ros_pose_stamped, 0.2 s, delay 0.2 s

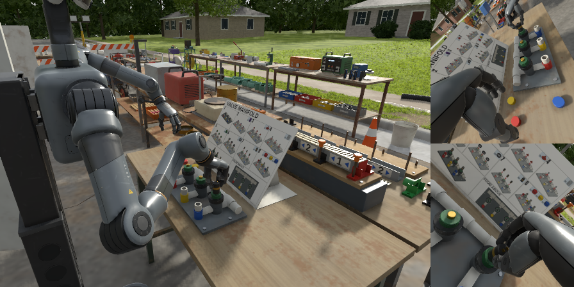R 445 -170 135, 0 0 -100, 99 13 0, 19, tips 17 30 123, 25 64 125, 6 66 124, -13 40 59. L 463 298 205, 0 0 -100, -45 89 0, 69, tips 17 -4 124, 27 -89 125, 6 -90 125, -13 -40 66. Base. Camera -14 -903 665, 49 78 -39, 85 -53 0
right_pose: {position: {x: 0.4453, y: -0.1695, z: 0.1345}, orientation: {x: -0.658, y: -0.753, z: 0.001, w: 0.001}}
right_gripper: {position: 0.0188}
right_thumb: {thumb_x: 0.0167, thumb_y: 0.0298, thumb_z: 0.1230}
right_index: {index_x: 0.0251, index_y: 0.0643, index_z: 0.1246}
right_middle: {middle_x: 0.0056, middle_y: 0.0658, middle_z: 0.1245}
right_ring: {ring_x: -0.0133, ring_y: 0.0402, ring_z: 0.0591}
left_pose: {position: {x: 0.4627, y: 0.2979, z: 0.2048}, orientation: {x: -0.229, y: 0.973, z: -0.001, w: 0.001}}
left_gripper: {position: 0.0689}
left_thumb: {thumb_x: 0.0168, thumb_y: -0.0040, thumb_z: 0.1236}
left_index: {index_x: 0.0274, index_y: -0.0892, index_z: 0.1246}
left_middle: {middle_x: 0.0056, middle_y: -0.0895, middle_z: 0.1249}
left_ring: {ring_x: -0.0131, ring_y: -0.0405, ring_z: 0.0665}
base: {forward: 0.0000, left: 0.0000, turn_left: 0.000}

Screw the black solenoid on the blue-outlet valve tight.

right_pose: {position: {x: 0.4460, y: -0.1689, z: 0.1345}, orientation: {x: -0.759, y: -0.651, z: 0.002, w: 0.002}}
right_gripper: {position: 0.0035}
right_thumb: {thumb_x: 0.0187, thumb_y: 0.0489, thumb_z: 0.1169}
right_index: {index_x: 0.0241, index_y: 0.0530, index_z: 0.1215}
right_middle: {middle_x: 0.0056, middle_y: 0.0551, middle_z: 0.1204}
right_ring: {ring_x: -0.0133, ring_y: 0.0416, ring_z: 0.0569}
left_pose: {position: {x: 0.4625, y: 0.2975, z: 0.2051}, orientation: {x: -0.229, y: 0.973, z: -0.001, w: 0.001}}
left_gripper: {position: 0.0688}
left_thumb: {thumb_x: 0.0171, thumb_y: -0.0040, thumb_z: 0.1236}
left_index: {index_x: 0.0275, index_y: -0.0893, index_z: 0.1247}
left_middle: {middle_x: 0.0056, middle_y: -0.0893, middle_z: 0.1248}
left_ring: {ring_x: -0.0132, ring_y: -0.0405, ring_z: 0.0665}
